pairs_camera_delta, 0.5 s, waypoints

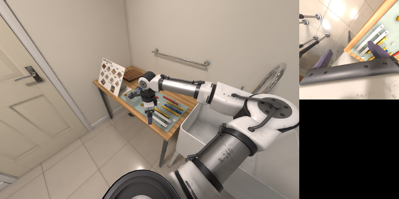R -8 85 580, 0 75 67, -15 -66 74, 110. Base. Camera 1418, 0 -75 -66

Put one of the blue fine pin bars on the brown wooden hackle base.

position x=+96 y=+34 z=-3 rotation rx=+0.1 ry=-11.8 rz=-9.9
